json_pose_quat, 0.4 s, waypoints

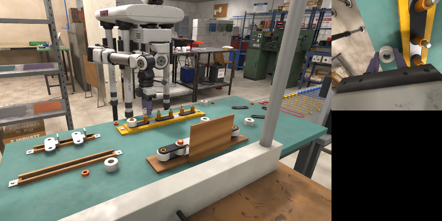R 528 -257 35, 0 0 -100, 100 -9 0, 39. Base. Camera 1289 -702 399, -75 54 -38, 58 81 2
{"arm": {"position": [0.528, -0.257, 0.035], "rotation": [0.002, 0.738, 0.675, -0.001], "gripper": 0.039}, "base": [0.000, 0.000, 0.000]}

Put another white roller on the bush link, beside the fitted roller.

{"arm": {"position": [0.560, -0.278, 0.096], "rotation": [0.001, 0.738, 0.675, -0.002], "gripper": 0.000}}
